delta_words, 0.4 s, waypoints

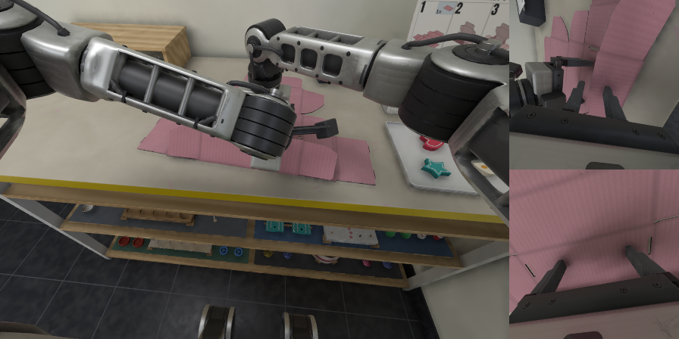R 21 346 420, 0 100 1, 98 0 -20, 110. L 41 297 333, 15 71 69, -15 71 -69, 35. Base. Head 5 50. Camera 361, 0 76 64, 100 0 0

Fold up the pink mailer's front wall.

R down 11 near 1 tipaway 0 L left 4 up 17 near 21 tipnear 8 tipleft 1 open 15 B500500500 E501499
